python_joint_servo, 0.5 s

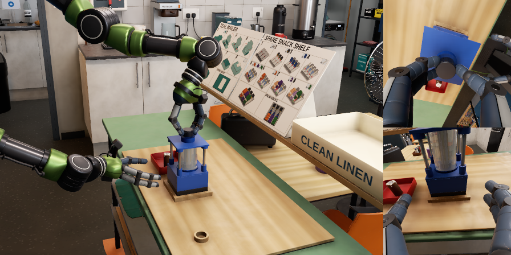R joints 4 -28 88 103 -46 -20, 426 -159 100, 96 1 -28, 0 -100 0, 119, tips 0 -69 146, 12 67 147, -12 68 147. L joints -34 50 36 30 -113 50, 548 -159 215, 0 0 -100, -98 -19 0, 22, tips 0 20 145, 12 -19 146, -12 -20 146. Torso joints 825. Base. Camera 166 -1206 644, 33 87 -35, 94 -35 1
right.servo_j([0.070, -0.495, 1.535, 1.799, -0.796, -0.348])
right.gripper.move(0.119)
right.move_thumb(0.000, -0.069, 0.146)
right.move_index(0.012, 0.067, 0.147)
right.move_middle(-0.012, 0.068, 0.147)
left.servo_j([-0.597, 0.865, 0.629, 0.519, -1.973, 0.873])
left.gripper.move(0.022)
left.move_thumb(0.000, 0.020, 0.145)
left.move_index(0.012, -0.019, 0.146)
left.move_middle(-0.012, -0.020, 0.146)
torso.move(0.825)
base.move(0.000, 0.000, 0.000)

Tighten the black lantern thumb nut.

right.move_thumb(0.000, -0.068, 0.146)
right.move_index(0.012, 0.068, 0.147)
right.move_middle(-0.012, 0.067, 0.147)
left.servo_j([-0.565, 0.686, 0.961, 0.697, -1.746, 1.471])
left.gripper.move(0.032)
left.move_thumb(0.000, 0.024, 0.145)
left.move_index(0.012, -0.023, 0.146)
left.move_middle(-0.012, -0.025, 0.146)
